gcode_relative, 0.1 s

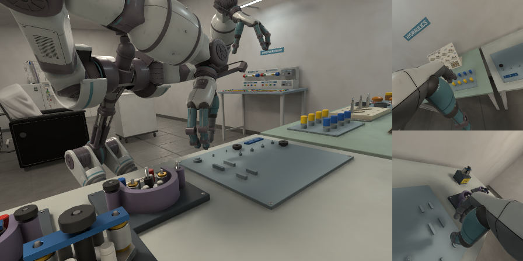R 619 -166 76, -1 -2 -100, 15 -99 1, 37, tips 22 29 153, 34 87 154, 9 86 154. L 539 380 347, 0 0 -100, -100 0 0, 119, tips 22 14 152, 30 -130 154, 6 -130 154. Camera 941 -677 241, -55 80 -23, 83 55 -7

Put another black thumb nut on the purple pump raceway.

T1 G91 G1 X3.0 Y28.6 Z-3.4 A0.0 B-0.4 C8.6 S37.3
T2 G91 G1 X0.0 Y-0.1 Z0.0
